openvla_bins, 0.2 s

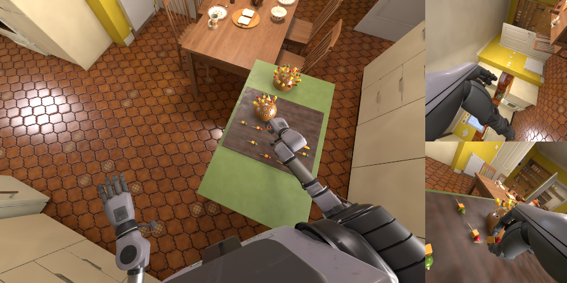R 326 -77 827, 0 12 99, -18 -98 12, 2, tips 14 34 124, 21 58 125, 5 45 62, -12 43 56, -28 40 51. L -355 186 549, -63 -27 73, -1 94 34, 96, tips 15 12 123, 26 -105 124, 5 -106 125, -16 -106 122, -40 -102 103. Base. Camera 840, 0 -31 -95

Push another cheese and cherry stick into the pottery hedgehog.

124 120 127 133 140 103 0 128 128 128 128 128 128 128 128 128 128 128 128 128 128 128 128 128 128 128 128 128 255 128 128 128 128 128 128 128 128 128 128 128 128 128 128 128 128 128 128
